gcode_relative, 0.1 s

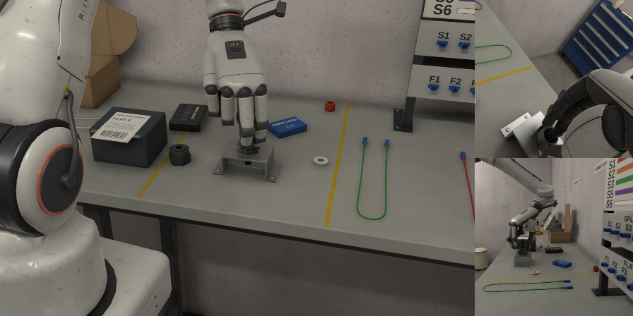R 549 -92 937, 1 -1 -100, -86 -51 0, 21, tips 21 45 176, 34 89 178, 9 88 177, -15 61 79, -31 60 72. Camera -302 -378 1418, 81 29 -51, 34 -94 0

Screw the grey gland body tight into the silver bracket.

G91 G1 X0.0 Y0.0 Z0.0 A0.0 B0.0 C-10.4 S6.7
M100 (thumb) -0.1 -1.2 0.1
M100 (index) 0.2 1.1 0.1
M100 (middle) 0.1 1.9 0.3
